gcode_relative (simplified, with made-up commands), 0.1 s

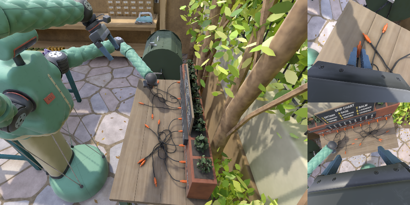R 554 35 1381, 50 0 -87, 1 -100 0, 110. L 675 440 860, -14 57 -81, 97 23 0, 13. Base. Camera 817 -717 1761, -7 73 -68, 100 8 -1

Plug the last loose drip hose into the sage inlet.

T2 G91 G1 X14.4 Y-1.0 Z0.3 A0.2 B0.1 C-7.5 S0.3
